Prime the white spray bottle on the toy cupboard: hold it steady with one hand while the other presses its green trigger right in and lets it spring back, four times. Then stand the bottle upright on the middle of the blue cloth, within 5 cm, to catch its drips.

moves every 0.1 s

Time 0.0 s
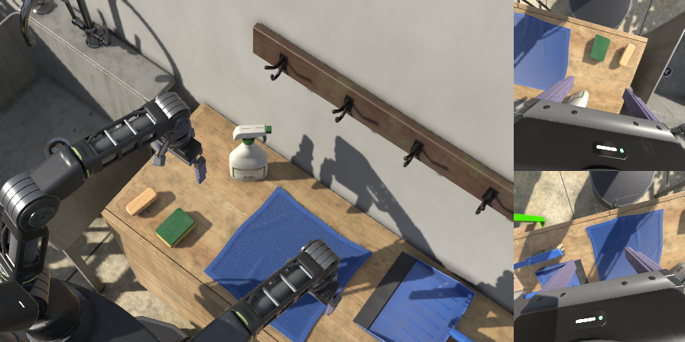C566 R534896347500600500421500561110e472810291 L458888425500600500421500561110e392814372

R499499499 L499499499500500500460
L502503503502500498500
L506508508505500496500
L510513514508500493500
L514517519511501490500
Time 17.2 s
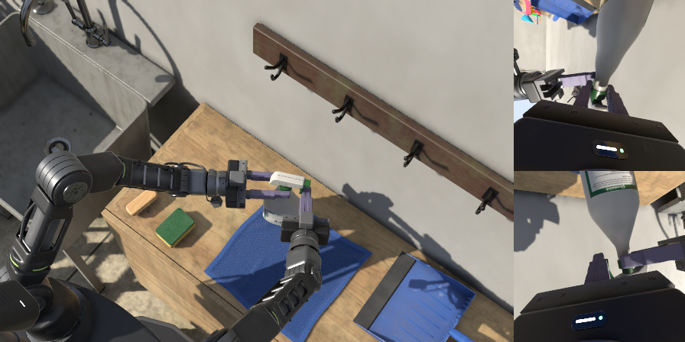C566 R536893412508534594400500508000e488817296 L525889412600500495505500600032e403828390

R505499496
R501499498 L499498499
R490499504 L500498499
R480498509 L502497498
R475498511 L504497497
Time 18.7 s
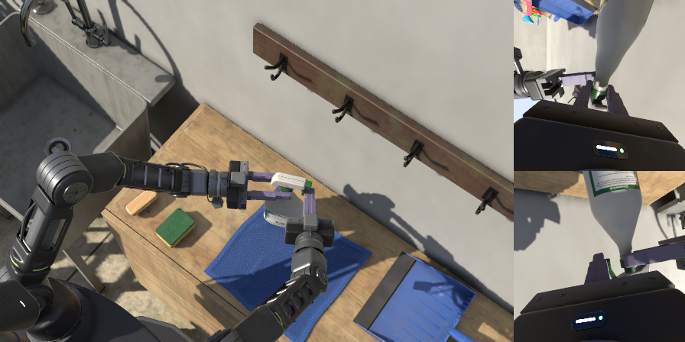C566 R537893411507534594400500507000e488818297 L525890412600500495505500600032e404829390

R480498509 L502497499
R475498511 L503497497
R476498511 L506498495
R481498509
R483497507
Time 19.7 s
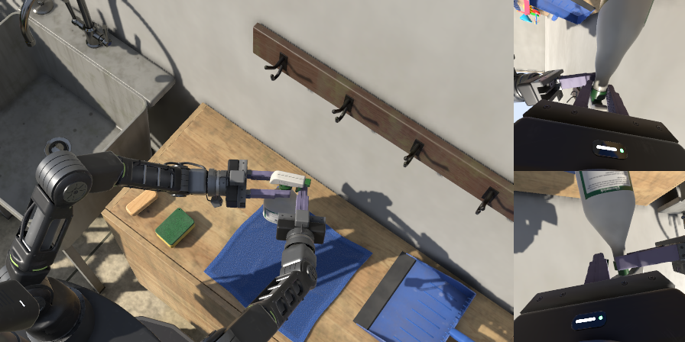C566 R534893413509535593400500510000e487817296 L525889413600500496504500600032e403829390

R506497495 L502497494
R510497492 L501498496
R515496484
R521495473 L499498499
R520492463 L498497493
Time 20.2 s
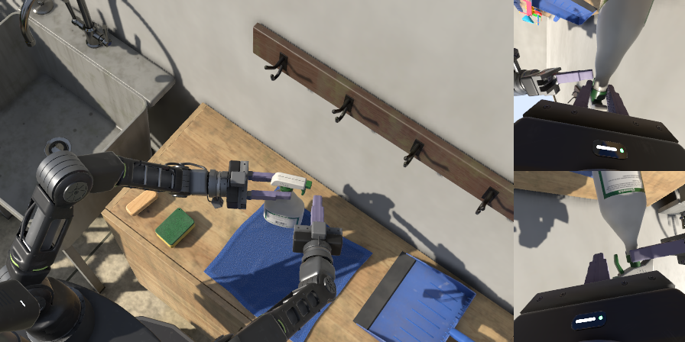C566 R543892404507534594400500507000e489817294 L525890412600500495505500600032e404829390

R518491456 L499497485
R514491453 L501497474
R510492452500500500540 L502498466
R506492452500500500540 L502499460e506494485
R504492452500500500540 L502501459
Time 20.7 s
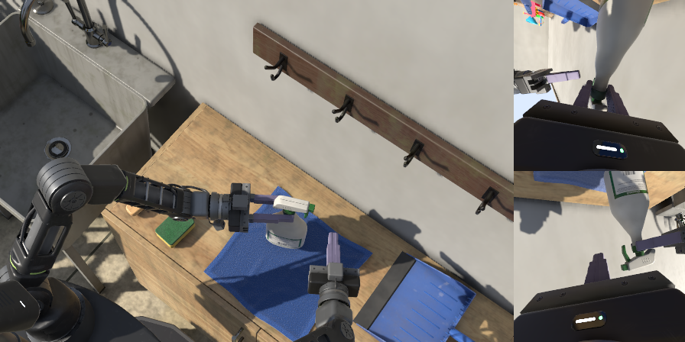C566 R550887378507534594400500508000e485815281 L527890395600500495505500600032e405826385

R503492451500499500540 L502506460
R501492452500499500540 L501511465
R500493458500500500540 L500514478499500500500
R499493465500500500540 L499514491
R498495475500500500540 L498511498
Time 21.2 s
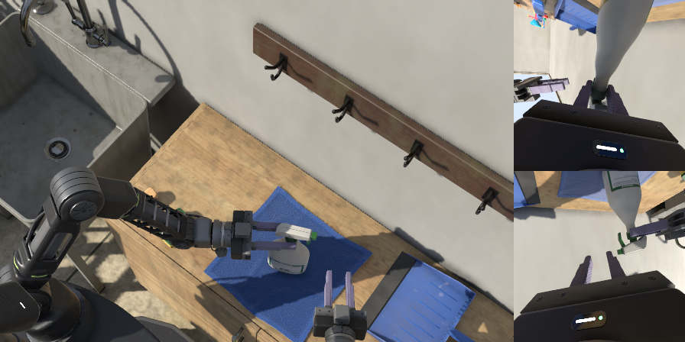C566 R551884356507534594400500508032e479814270 L528897382600500495505501600032e411828381

R498497484500499500540 L498506500
R499498491500499500540
R499499497499500500540 L499503500
R499499500500500500540
R499499501500500499540
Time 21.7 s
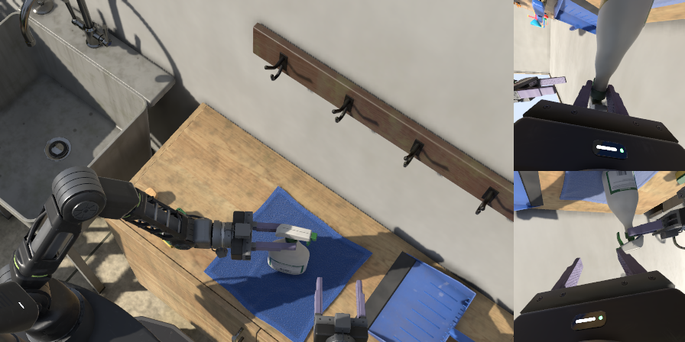C566 R551884351506534594400500507082e478814269 L528898382600500495505500600032e412829382

R499499500500500499532
R498498500500500500500
hold
hold
L498504500501499500538
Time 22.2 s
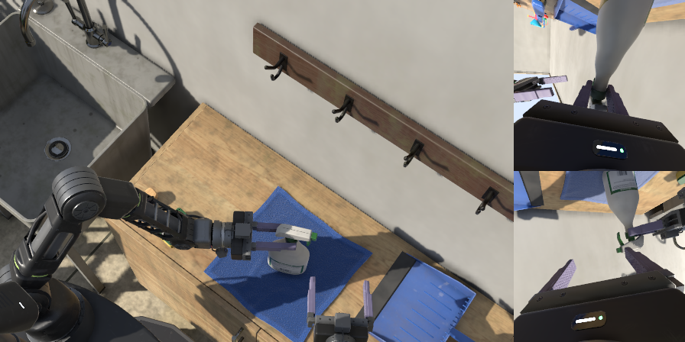C566 R551884351507534594400500507109e478814269 L528898382600499495505500600032e412829382

hold
L498504500500500501500
hold
hold
hold
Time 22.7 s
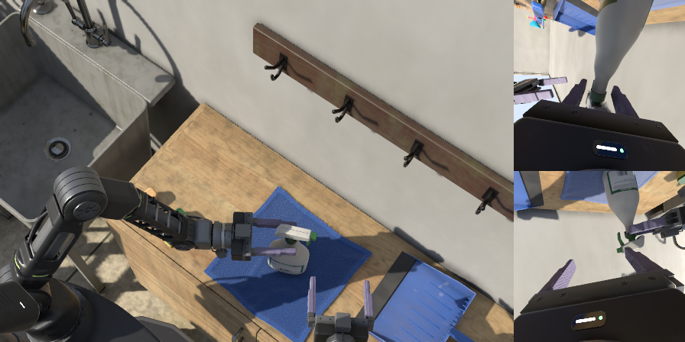C566 R551884351507534594400500507109e478814269 L528899382600500496504500600061e413829382

hold
hold
L497499500500500500540
L491501500
L482502501
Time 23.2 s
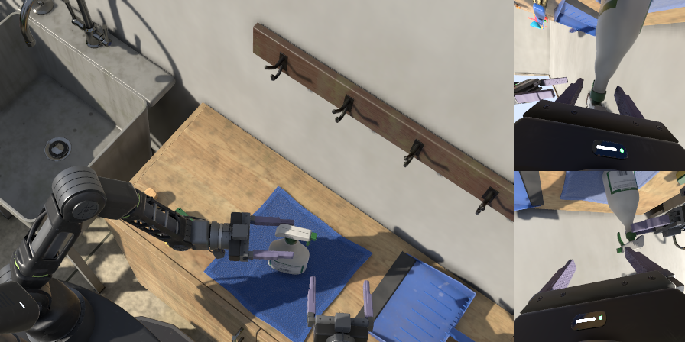C566 R551884351507534594400500507109e478814269 L526900382600500496504500600072e412829382

L470502502
L460501503
L456500502
L457499502
L466499501
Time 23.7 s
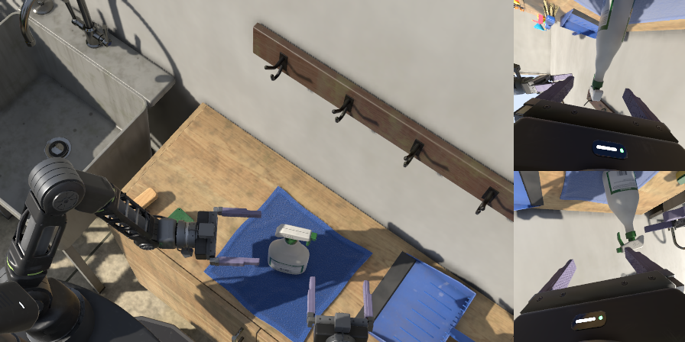C566 R551884351507534594400500507109e478814269 L505900383600501496504500600110e402824384

L477499501
L488499500
hold
hold
hold
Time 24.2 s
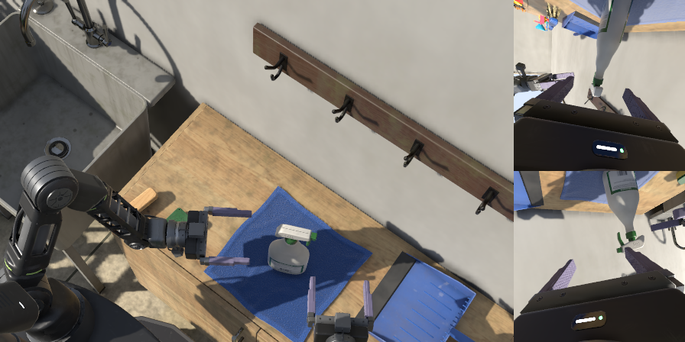C566 R551884351507534594400500507109e478814269 L501900383600500496504500600110e398823385

hold
hold
hold
hold
hold
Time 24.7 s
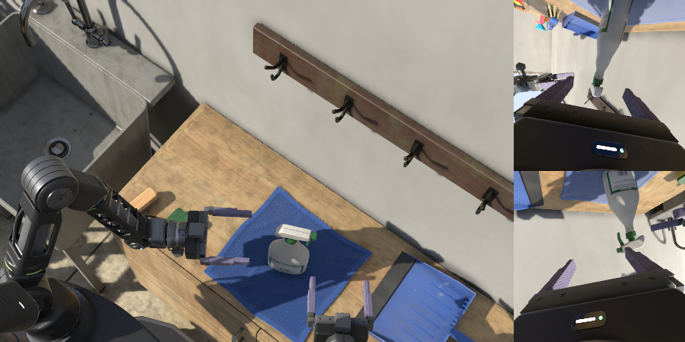C566 R551884351507534594400500507109e478814269 L501900383600500496504500600110e398823385

done
